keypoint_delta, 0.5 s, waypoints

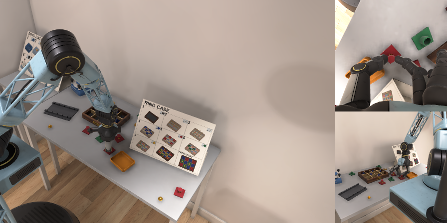R -202 1146 987, 0 100 6, -13 -6 99, 16, tips 0 -20 176, 30 119 162, 0 19 177, -30 119 162. Camera 1987, 7 65 75, 99 -11 0

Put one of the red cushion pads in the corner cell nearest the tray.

R498467508500499516503501486t500509497i500485510m500487496r500485510
